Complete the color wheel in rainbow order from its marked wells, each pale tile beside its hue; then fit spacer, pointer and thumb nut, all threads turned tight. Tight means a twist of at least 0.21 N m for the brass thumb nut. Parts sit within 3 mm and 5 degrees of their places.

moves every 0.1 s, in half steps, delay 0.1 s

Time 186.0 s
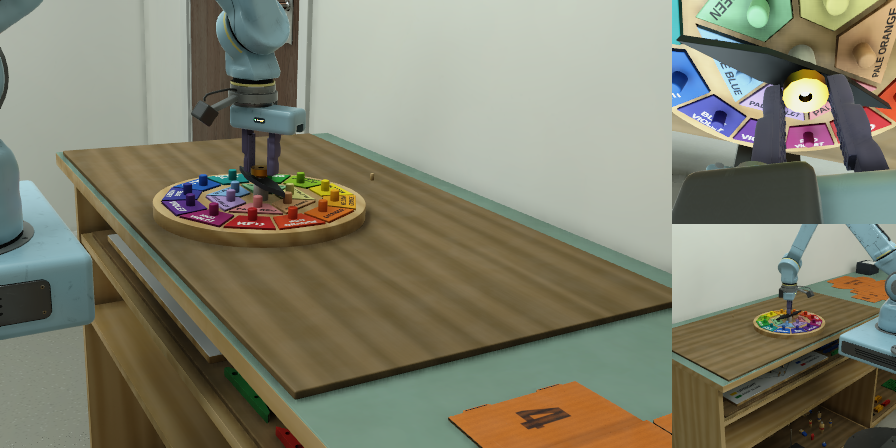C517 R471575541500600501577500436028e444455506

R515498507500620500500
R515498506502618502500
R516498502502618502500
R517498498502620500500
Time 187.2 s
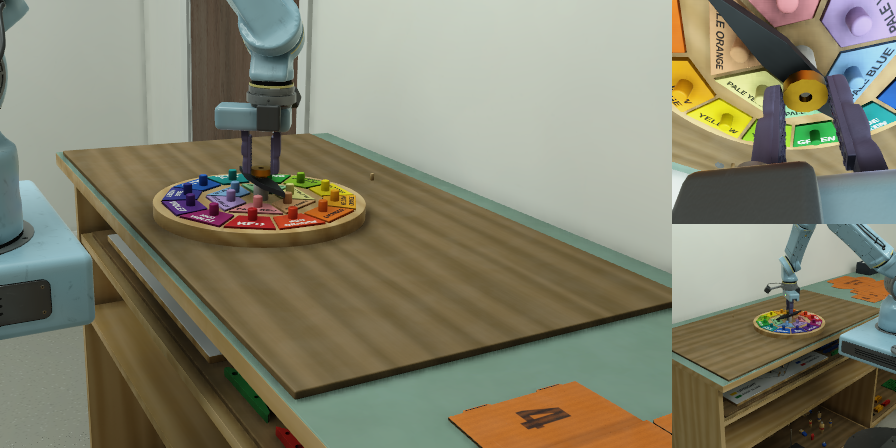C517 R478575538500600501402500522027e424463526

R499500494500562500500
R501498496500530500500
hold
hold
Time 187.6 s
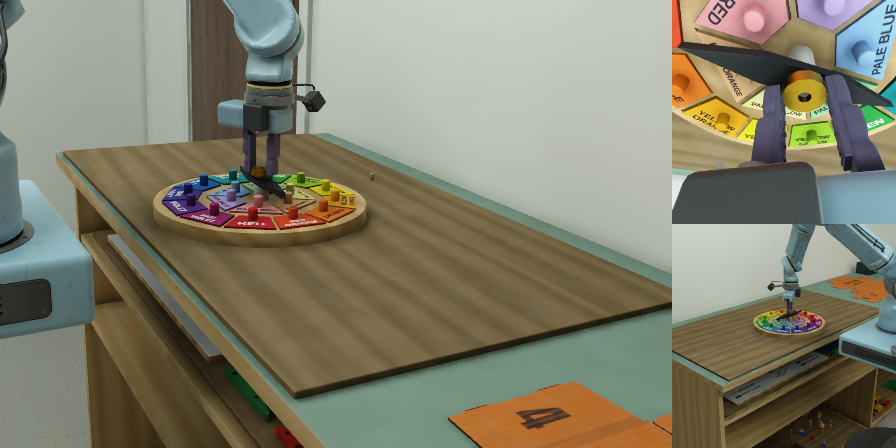C517 R477575537500600501413500549027e422464528

R500498498500500500511
hold
hold
hold
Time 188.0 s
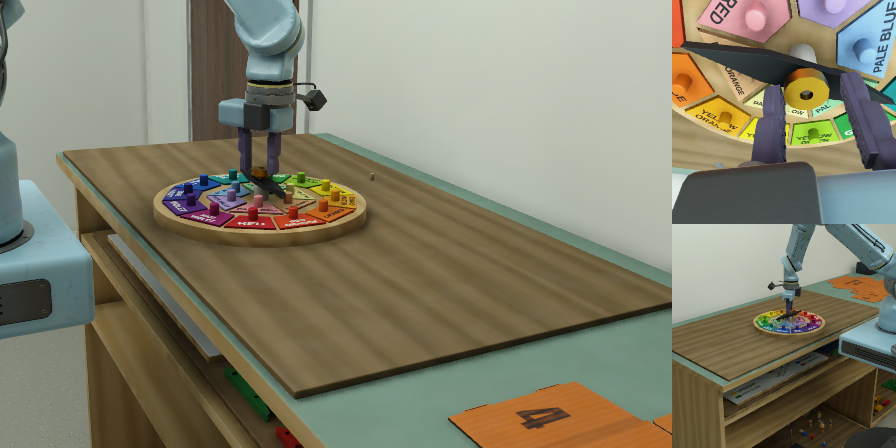C517 R478575537501600501413500549038e422464528

R500502500500492500500
R505502503500470500500
R509502506500442500500
R508500512498412500500
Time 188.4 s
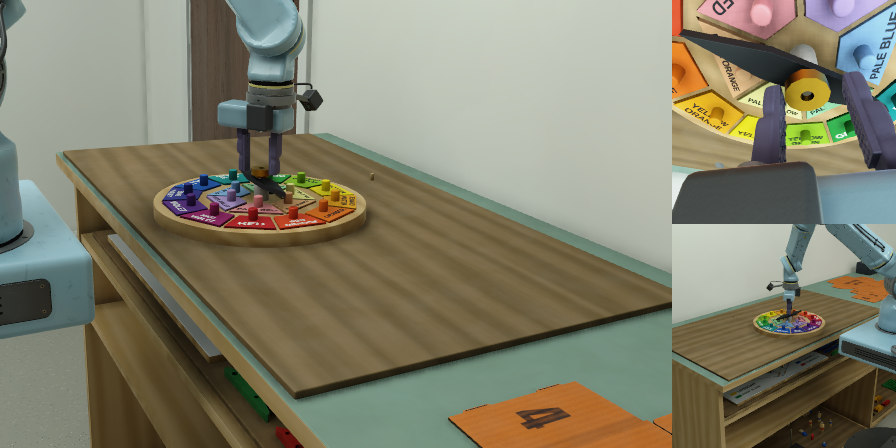C517 R478575537500600501407500535038e423464527

R504498517498388500500
R500500518500382500500
R496500518500380498500
R490498516500380498500
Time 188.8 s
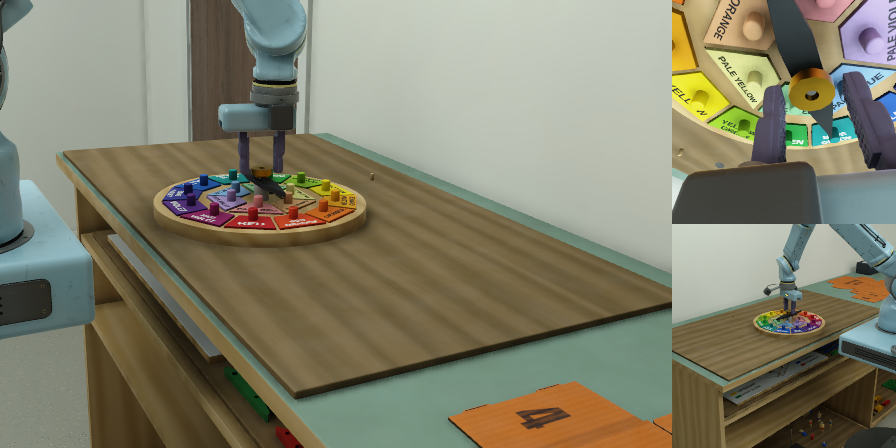C517 R479575541500600501416501446038e432460520

R486498515498382500500
R486500509498382500500
R482502506498382500500
R481500502500382500500
